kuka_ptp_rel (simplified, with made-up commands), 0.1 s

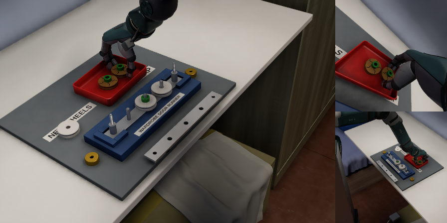R joints 68 88 69 -16 0, 309 -586 32, 2 -3 -100, 37 -93 4, 42, tips 15 18 124, 24 75 125, 7 74 125. Torso joints 937. Base. Camera 600 249 639, -34 -68 -65, -88 47 -3

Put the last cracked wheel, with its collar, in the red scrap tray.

GRIP(47.7)
